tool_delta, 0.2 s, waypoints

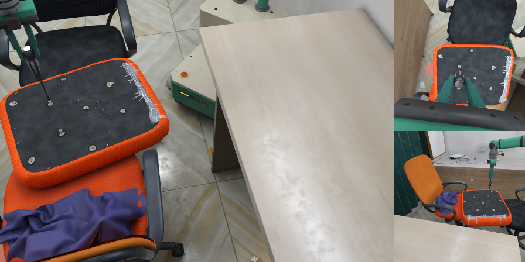R -514 810 923, 0 100 0, 94 0 34, 35. Camera 1684, 1 79 61, 100 -1 0

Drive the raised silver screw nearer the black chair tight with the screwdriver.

R500500502500500501491
